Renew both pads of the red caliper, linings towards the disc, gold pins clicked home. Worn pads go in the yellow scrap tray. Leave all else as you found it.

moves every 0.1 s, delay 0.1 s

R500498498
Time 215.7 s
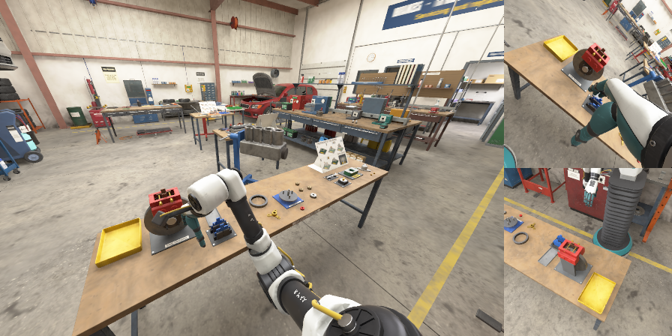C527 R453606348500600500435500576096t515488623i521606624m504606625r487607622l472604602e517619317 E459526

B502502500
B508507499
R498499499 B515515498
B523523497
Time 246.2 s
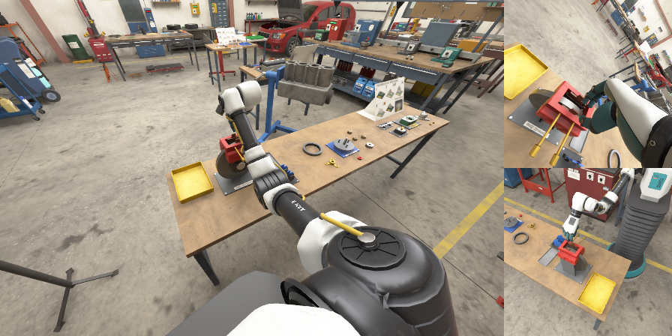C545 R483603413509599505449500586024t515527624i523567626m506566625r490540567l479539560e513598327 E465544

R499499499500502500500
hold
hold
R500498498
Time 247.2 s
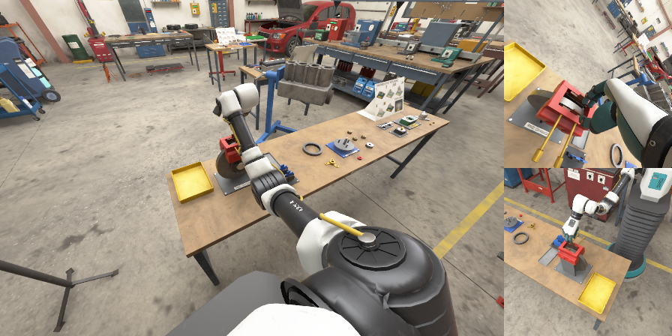C545 R483605413509600504453500588024t515527624i523567626m506566625r490540567l479539560e512598326 E465544

R499518500
R500515499
R500509499501500500500
R500506498
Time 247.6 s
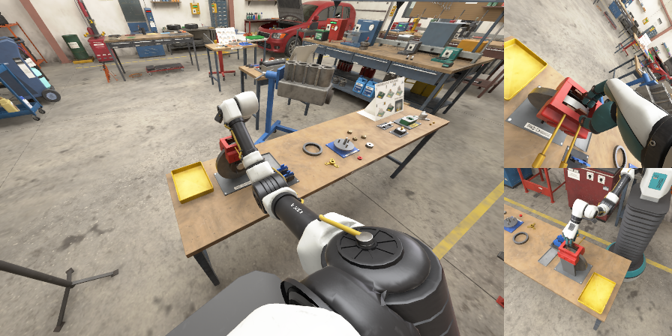C545 R483612414509600504452501588024t515527624i523567626m506566625r490540567l479539560e513600324 E465544

hold
hold
hold
Rt500505500i500495500m500495500
hold
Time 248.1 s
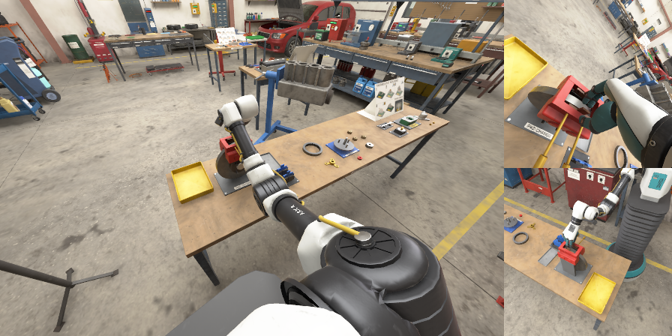C545 R483615414509599505452500588024t515527624i523567626m506566625r490540567l479539560e513602324 E465544

Ri500494500m500495500
Rt500504500i500494500m500495500
Rt500503500i500494500m500495500
Rt500504500i500494500m500495500
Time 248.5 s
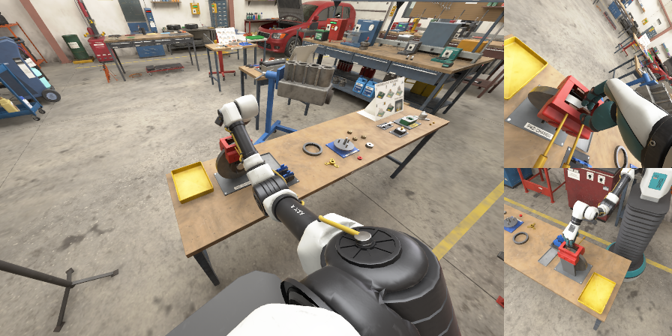C545 R483615414509599505452500588013t515532624i523560626m506561626r490540567l479539560e513602324 E465544

Rt500504500i500494500m500494500
Rt500504500i500494500m500495500
Rt500504500m500495499
Rt500504498i499497498m500498498r500500499l500500499
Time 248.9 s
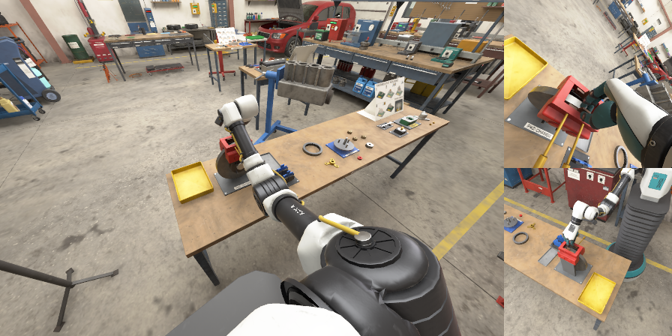C545 R483615414509599505452500588004t515536624i524554626m506555626r490540567l479539560e513602324 E465544

Rt501512496i498494497m500496497r500500497l501500497
Rt502518493i498492496m500494496
Rt502518493i498491496m499493496r500500497
Rt502518493i498490496m499492496r500500497l501500497
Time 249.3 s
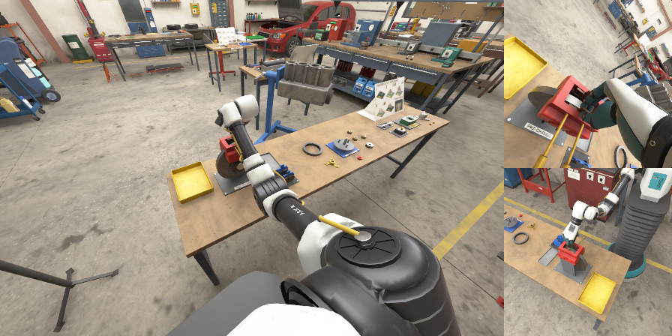C545 R483615414509599505452500588001t515537624i523553626m506553625r490540565l479539558e513602324 E465544

hold
R500496499r500500497
R500494499r500500497l500500498
R500490499
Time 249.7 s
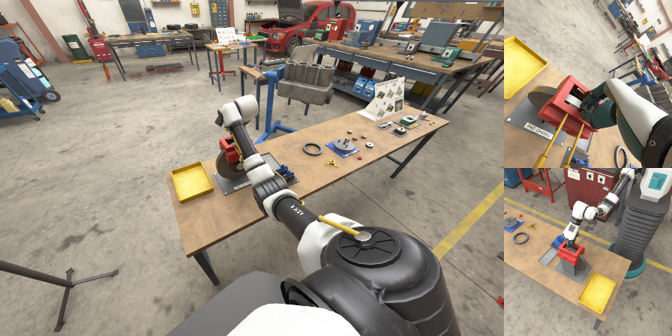C545 R483615414509599505452500588000t515538624i524553626m506553625r490540561l479539555e513602324 E465544

R499485498r500501497l500500498
R499480498
R499476498
R500472499i497490496m499493497r500501499l500501499
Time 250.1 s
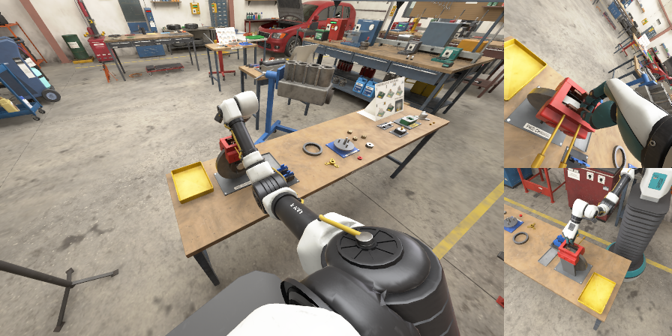C545 R483611414509599505452500588000t515538624i524553626m506553625r490540558l479539553e512600325 E465544

R500469499
R500468499
R499467499r499501499l500501499
R497465499501499500500
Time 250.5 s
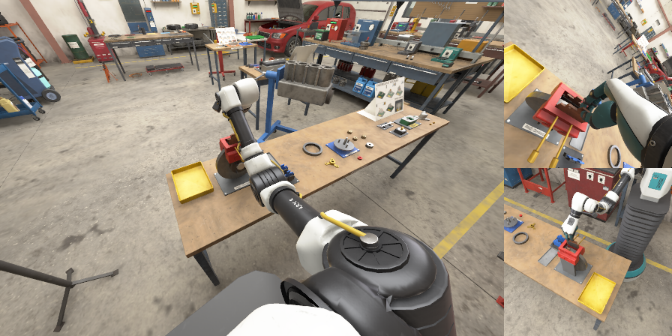C545 R483602414509599505452500588000t515538624i524553626m505553625r490541557l479540552e510595328 E465544

R493464497502498501500
R483465493504495503500
R471469489507492505500
R459480485510488507500
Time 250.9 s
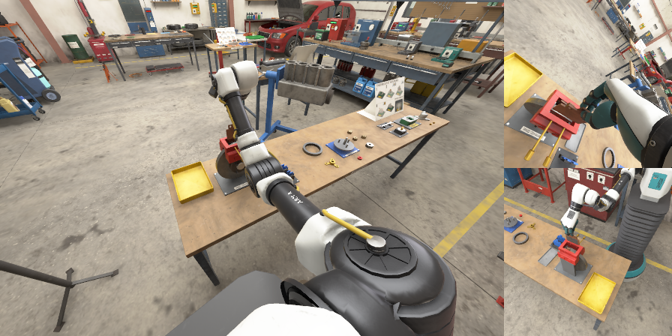C545 R480587414507599508449497586000t515538624i524553626m505553625r490542556l478541551e507588330 E465544

R452495484511485508500
R451513484510484509500
R454526486509485509500
R460537488507487509500
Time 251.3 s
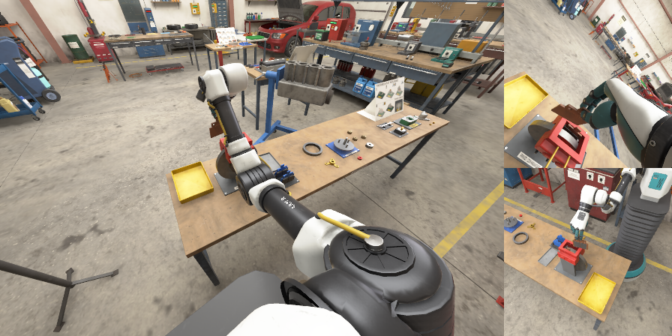C545 R462585409494598521435480574000t515538624i524552626m505553625r490542556l478541551e501593325 E465544

R465543489505488509500
R468547489504490508500
R470550489505491507500
R471550488505492507500
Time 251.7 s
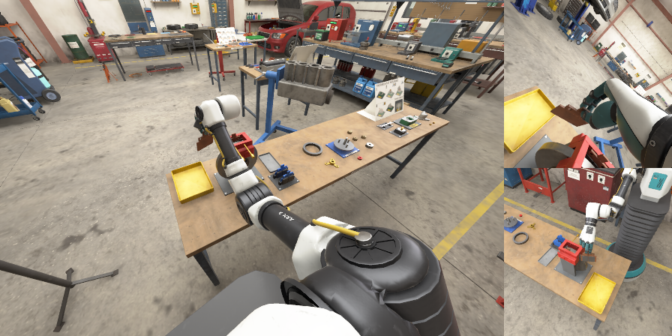C545 R447602406480594527427467560000t515538624i524552626m505553625r490542556l478541551e501604317 E465544

R471550488506492506500
R471549488506493506500
R470550488506493505500
R470549489506493505500
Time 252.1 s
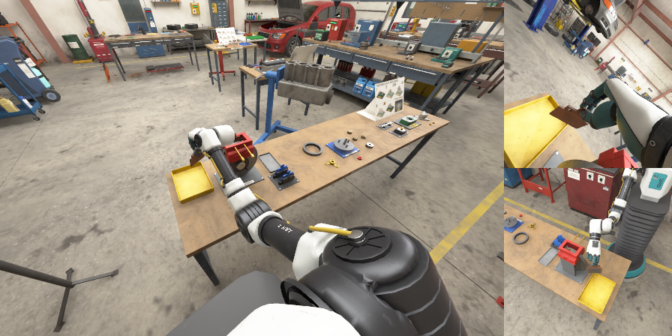C545 R435622402469590531424457550000t515538624i524553626m505554626r490542556l478541551e501612308 E465544

R470548489505493505500i497489496m500491496r500501499l500501500
R473548489504494506500
R478544489503496505500
R486534491502498504500
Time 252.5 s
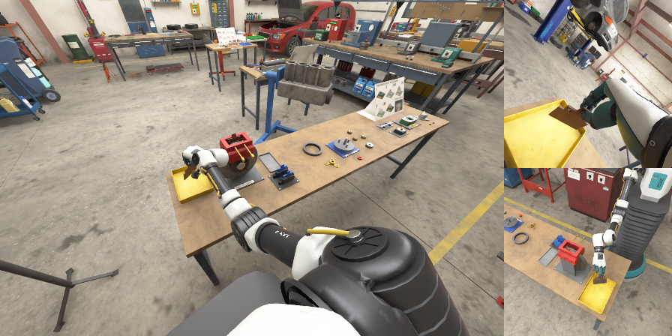C545 R423643399460586533423449540000t515538624i523552626m506554626r490543556l478542551e498614304 E465544

R491521493501499503500
R496509496
hold
hold
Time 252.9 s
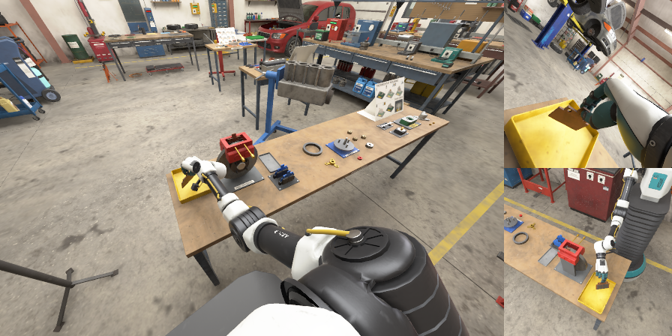C545 R418654396456583533425446537000t515538624i523552626m506554626r490543556l478542551e497613304 E465544

hold
hold
R499501498501500503500
R499505498502499506500
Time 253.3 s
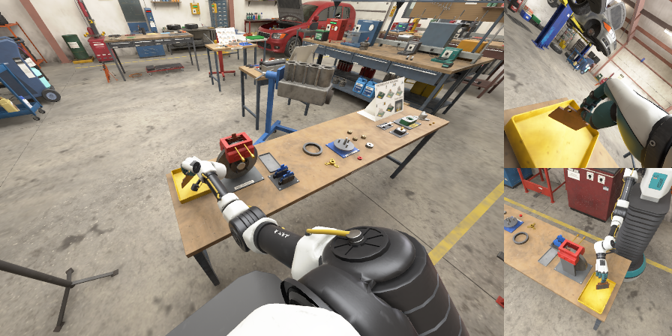C545 R418654396456583534425446537000t515538624i523552626m506554626r490543556l478542551e497613304 E465544

R500510498504499508500
R501511499505500510500
R502513499505500510500t503516494i498489495m500490494
R504514497504500509500
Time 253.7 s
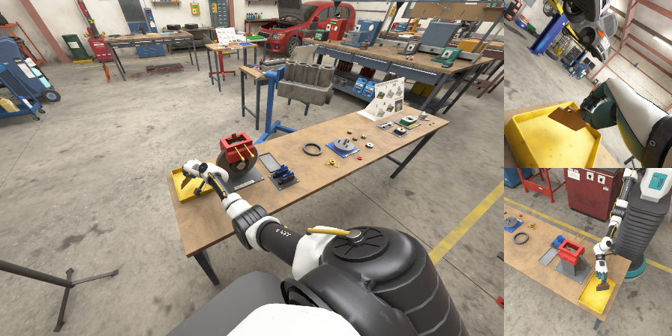C545 R418657396449578536429438535000t515538624i523552626m506554626r490543556l478542551e500614306 E465544

R507514496503500507500
R510513494
R511511494
R510509493
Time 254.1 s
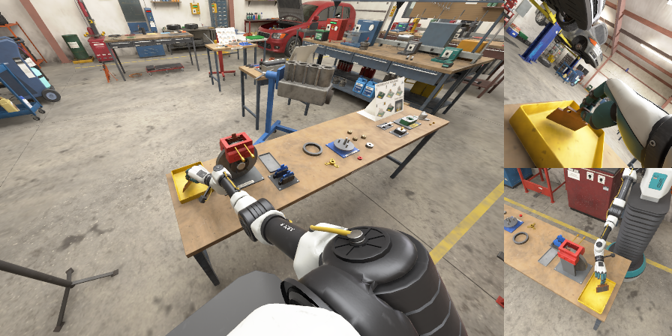C545 R420664396442571540437430532000t515538624i524552625m508554626r490543556l478542551e504612310 E465544

R509509493
R507507494
R504505496
R502502497
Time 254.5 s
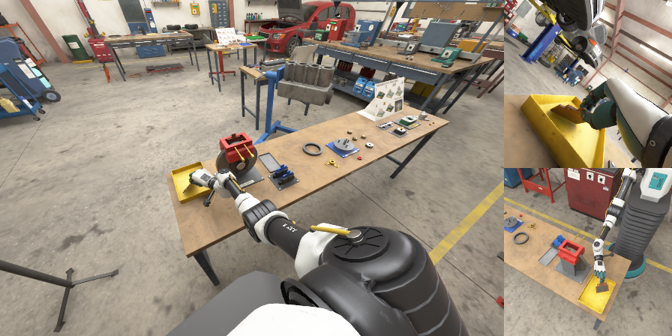C545 R423668394441570540437429531000t515537624i524551625m507553625r490543556l478542551e506613310 E465544

Rt504518494i497491496m498492496
hold
hold
Rt502513495i498494497m499495497
Rt501504499i500498499m500498499
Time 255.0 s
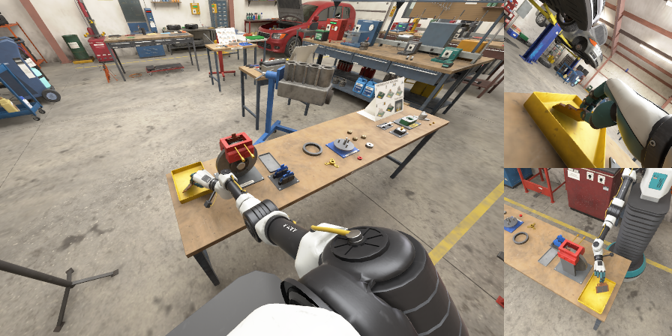C545 R424669394441570540437429531000t515537624i524551625m506552625r490543556l478542551e507613310 E465544

Rt500498500i500501500m501501500
Rt500496500i500503500m501503500
Rt500495500i501506500m501507500r500500501
Rt500489499i500514500m500513500r500499502l500500503
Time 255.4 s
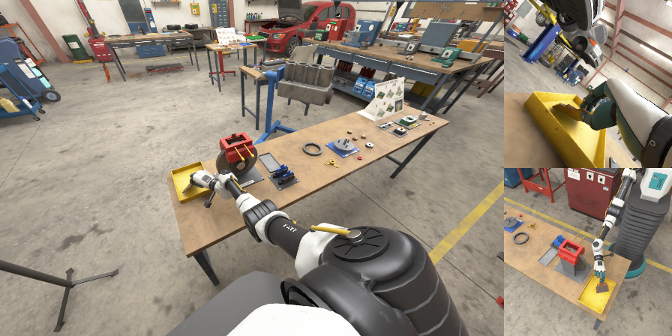C545 R424669394441570540437429531006t515533625i524553625m507554625r490543556l478542551e507613310 E465544

Rt500490499r500498506l501498505
Rt500491499i499508500r500499504l501498506
Rl501499503
Rr500498503l500500502
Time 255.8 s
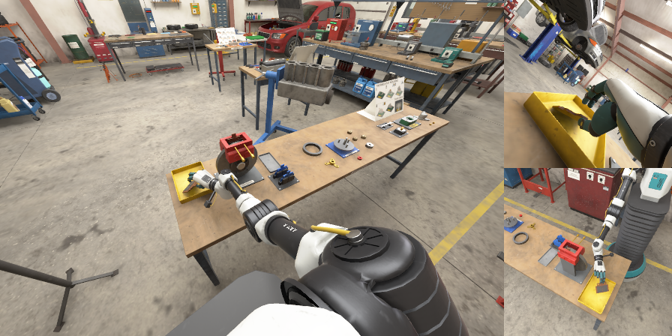C545 R424669394441570540437429532030t515521624i524566625m507566625r490541561l478540556e507613310 E465544

Rt500502500r500498504l500500502
Rt501503500
Rt501505500r500500502
Rt501505500r500501501
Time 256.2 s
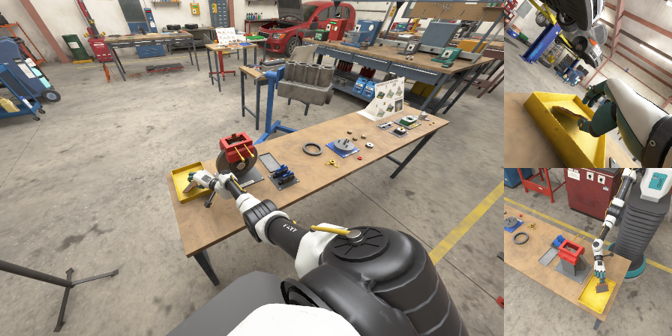C545 R424669394441570540437429531031t515520624i524566625m507567625r490539565l478540558e507613310 E465544

Rt500505500r500501501l501499501
hold
Rt500504500
hold
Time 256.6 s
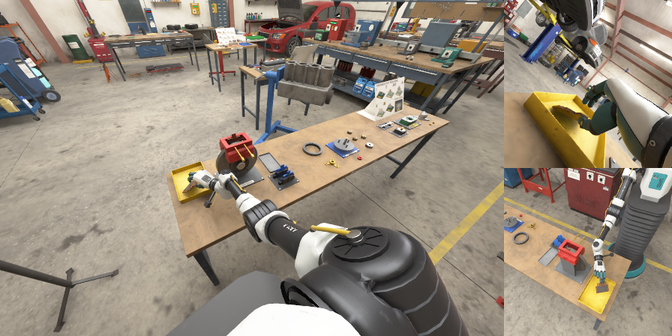C545 R424669394441570540437429531027t515524624i524566625m507567625r490540566l479539559e507613310 E465544

hold
hold
Rt500501500
hold
hold
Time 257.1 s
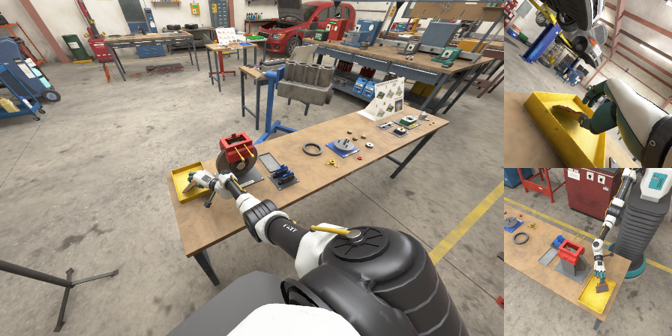C545 R424669394441570540437429532026t515526624i524566625m507567625r490540566l479539559e507613310 E465544

R501498498
R503497497
R507497495
R509495494t499501500
R510489493
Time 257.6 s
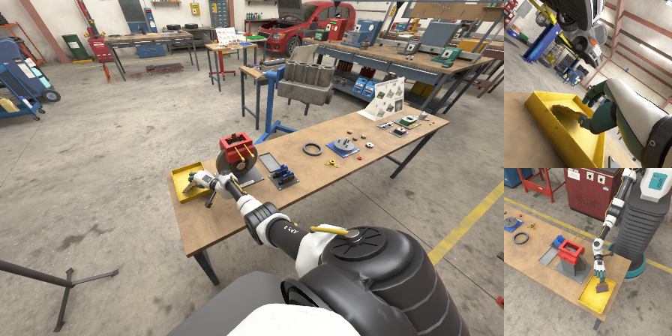C545 R425669393441570540437429532026t515526624i524566625m507567625r490540566l479539559e508616308 E465544

R509481494
R506472495500501499500t500501500
R502464499500501497500
R499459505499503494500
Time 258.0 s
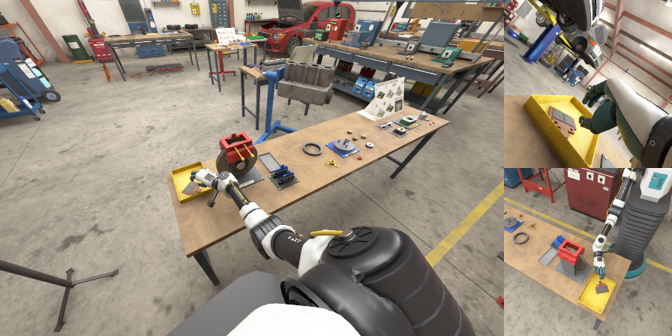C545 R429663392442571540436430532025t515526624i524566625m507567625r490540566l479539559e512622301 E465544

R497458510499504491500
R497457514498505489500
R505452520495508487500
R514447525492511486500
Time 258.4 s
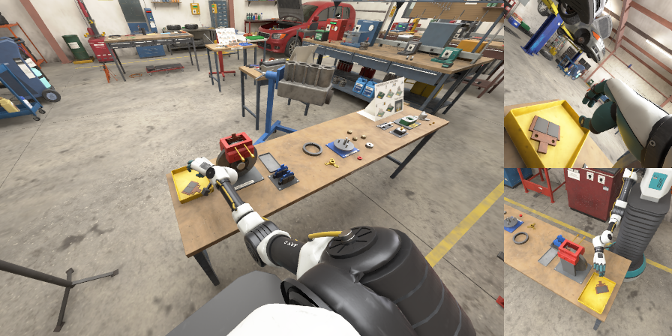C545 R428648395451577540431437535025t515527624i524566625m507567625r490540566l479539559e507622298 E465544

R525443529489512485500
R533443530487513485500
R540443530487513486500
R541445527487514487500
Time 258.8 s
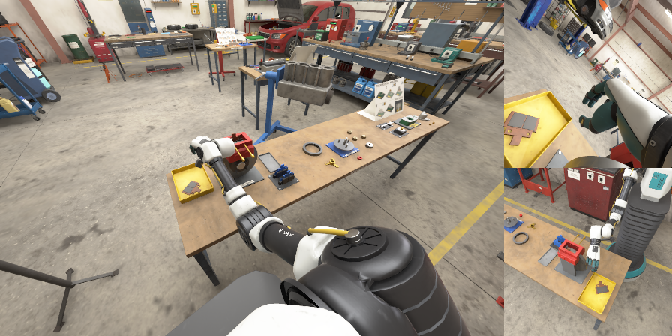C545 R436630404470588536427454551025t515527624i524566625m507567625r490540566l479539559e502613308 E465544

R544447526487515488500
R547452525487516489500
R551467524487517489500
R554479523487518489500
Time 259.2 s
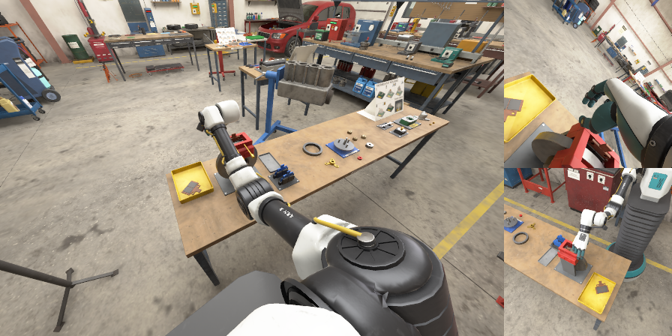C545 R456608416493598521435480573025t515527624i524566625m507567625r490540566l479539559e502598322 E465544

R546492518490515491500
R534498512493510494500
R518501505497505497500
R507499501499502498500
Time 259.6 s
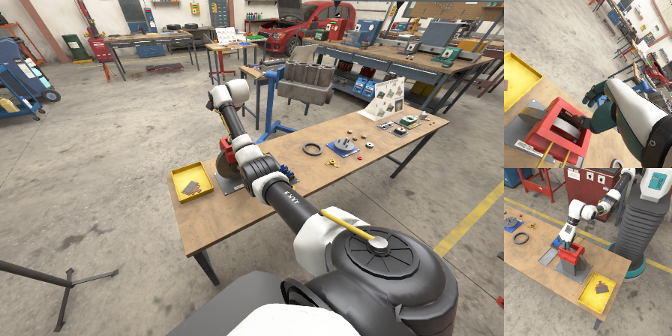C545 R475604424507600506450499587025t515527624i524566625m507567625r490540566l479539559e504586330 E465544

R501499499500501499500
hold
hold
R500498498
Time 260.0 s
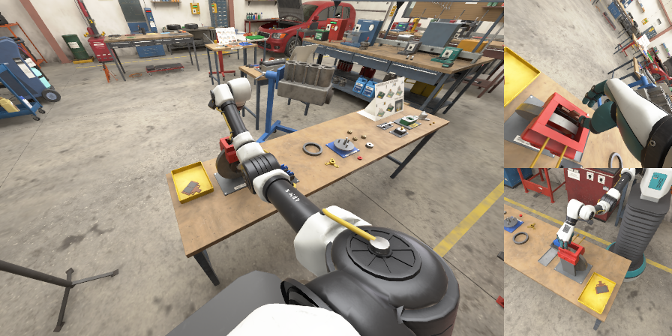C545 R477605424509600504452500588025t515527624i524566625m507567625r490540566l479539559e505585331 E465544

hold
R500501498
R500506497
R501512497
R501516497
R501516498501501500500
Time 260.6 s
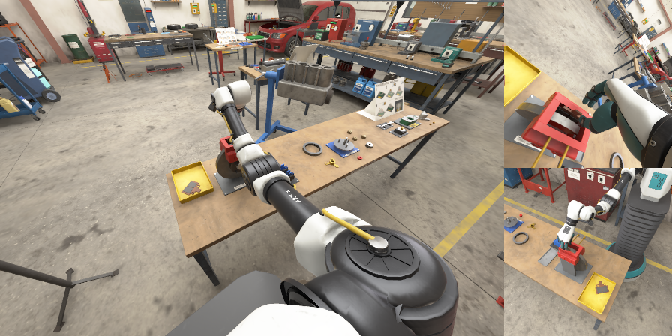C545 R477607424509600504452500588025t515527624i524566625m507567625r490540566l479539559e505587330 E465544

R501515498
R500510498
R500506498
hold
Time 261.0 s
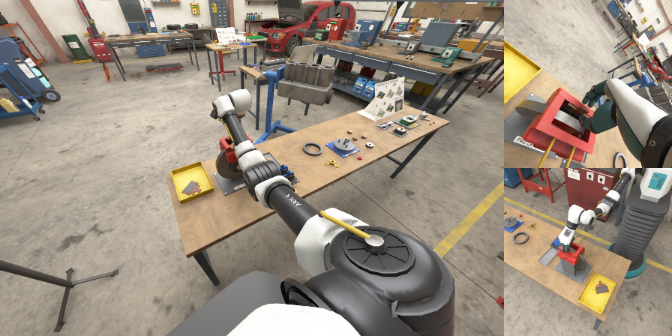C545 R477614424509599505453500588025t515527624i524566625m507567625r490540566l479539559e506591328 E465544

hold
hold
Rt500505500i500496500m499496500
hold
Rt500505500i500496500m500496500
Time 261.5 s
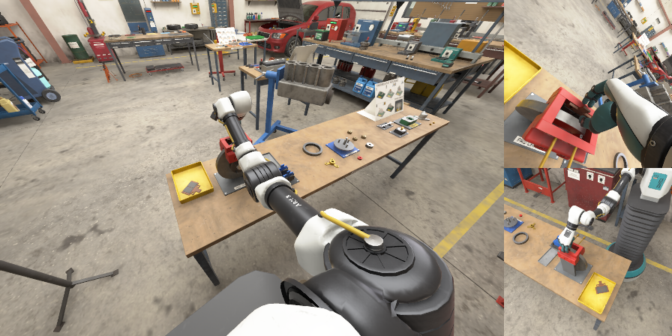C545 R477615424509599505453500588023t515528624i524565625m507566625r490540566l479539559e506591328 E465544

Rt500504500i500496500m500496500
Rt500504500i500496500m500496500
Rt500504500i500496500m500496500
Rt500504500i500495500m500496500
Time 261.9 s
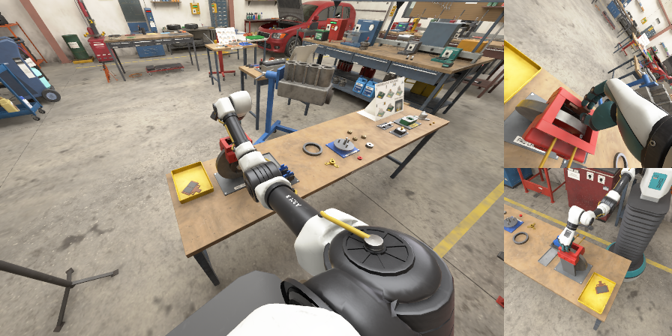C545 R477615424509599505453500588012t515534624i524560625m506561625r490540566l479539559e506591328 E465544

Rt500504500i500496500m500496500
Rt500505500i500495500m500495500
Rt500505500i500495500m500495500
Rt500501500i500499500m500499500
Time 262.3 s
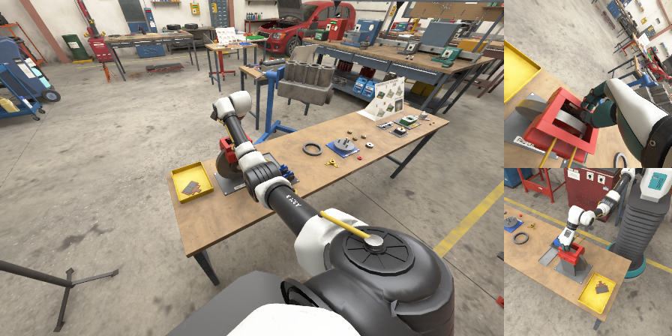C545 R477615424509599505453500588003t515538625i524556626m506556625r490540566l479539559e506591328 E465544

Rt501508497i499497498m500498498
Rt502515494i498494497m499495497r500500497l500500497
Rt502520492i498491496m499492496
Rt502518493r500500497l501500497
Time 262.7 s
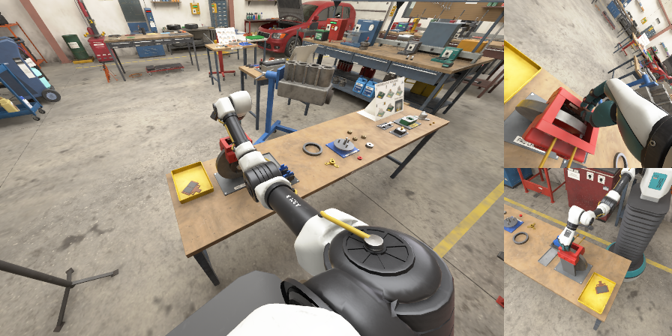C545 R477615424509599505453500588001t515539624i524555625m506555625r490540565l479539559e506591328 E465544

Ri498490496m500491496r500500497l501501498
Rl501501498
R499496498r500500497l500500498
R499495498t502518493m499492496r500500497l500500498
R499491498
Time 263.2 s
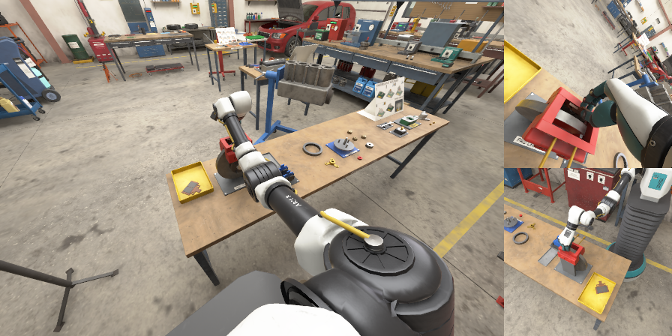C545 R477615424509599505453500588000t515539624i524554625m507554625r490540561l479540555e506591328 E465544

R500486498r500501498l500501498
R500480498
R500476498
R500472498r500501498l500501499
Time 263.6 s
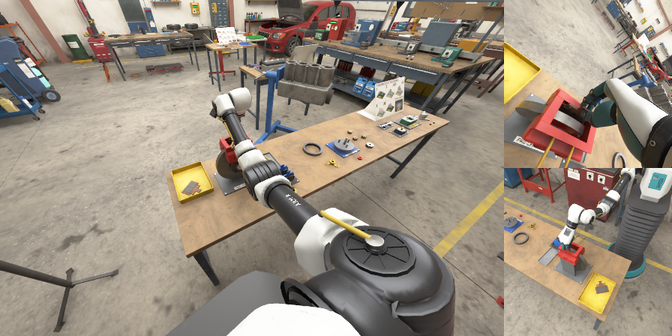C545 R477612424509599505453500588000t515539624i524554625m506555625r490540558l479540553e506590329 E465544

R500469497
R501468497
R500467497r499502499
R498465497500499500500
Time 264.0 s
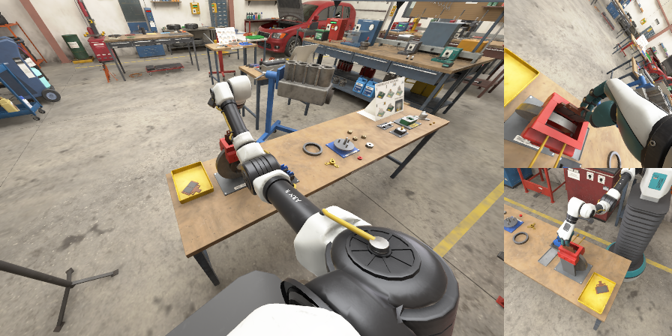C545 R477601423509599505453500588000t515539624i524554625m506555625r490541556l478542551e505585331 E465544

R494464497501498500500
R485465495504495501500
R473469492507492503500
R460480489510488505500
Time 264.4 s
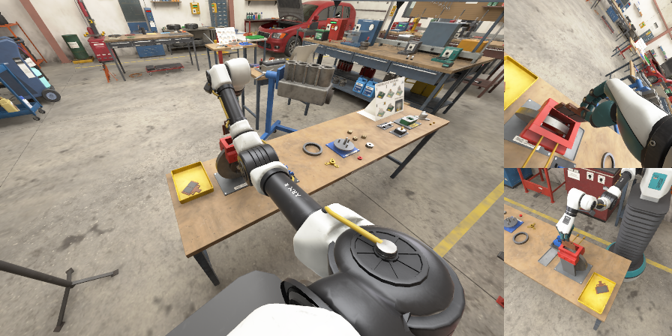C545 R476589423509599506451499587000t515539624i524554625m506555625r490543556l478542551e502578332 E465544

R452491487512486506500
R450510486511485507500
R454524486508485508500
R461536487506487508500
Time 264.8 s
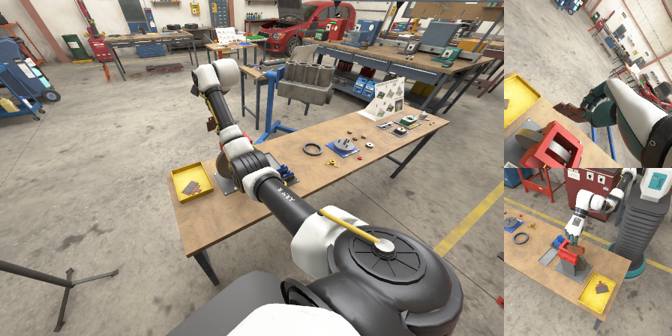C545 R460584420500598520438484577000t515539624i524554625m506555625r490543556l478542551e496583328 E465544

R465541487505488508500
R469546485505490508500
R471548483505491507500
R473549481505493507500
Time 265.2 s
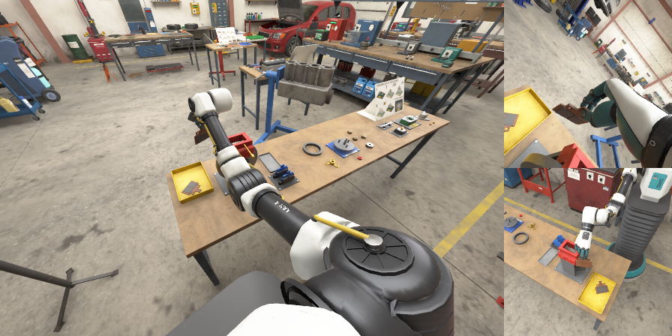C545 R442601415484595528427470562000t515539624i524554625m506555625r490543556l478542551e496594321 E465544

R472549480505493506500
R473548479506492506500
R474547478506492506500
R475548477505492506500
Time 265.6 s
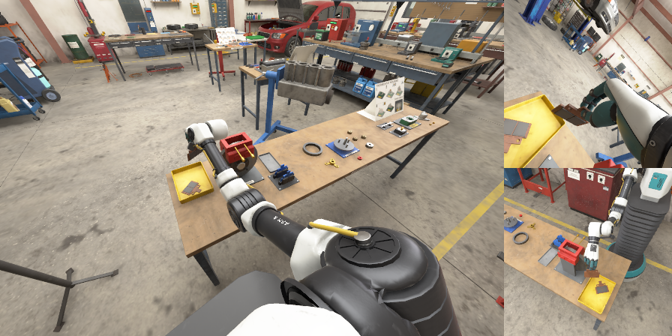C545 R432619410475592531425461553000t515540624i524554625m506555625r490543556l478542551e496605312 E465544

R476548477505492506500
R480548479504493507500
R484546481502495507500
R489535485501497506500
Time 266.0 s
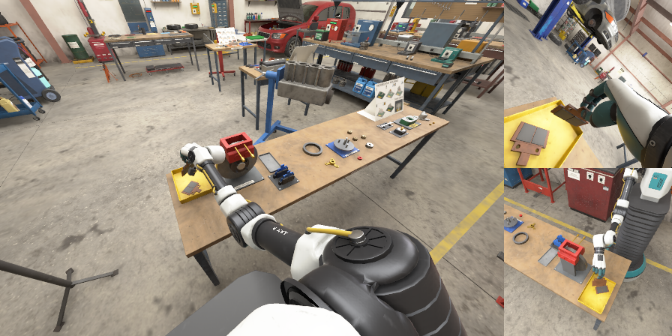C545 R421641401463586534423451541000t515540624i524554625m506555625r490543556l478542551e496612306 E465544

R494523490500498504500
R497511494500499503500
hold
hold
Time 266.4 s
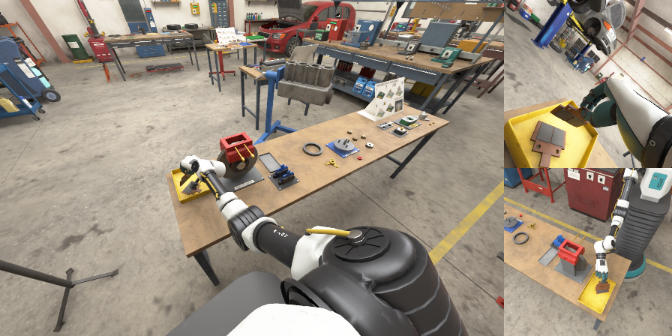C545 R418653397456584533425446538000t515540624i524554625m506555625r490543556l478542551e497613305 E465544

hold
hold
R500501498502499502500t502517493m499490494
R500505499503499505500
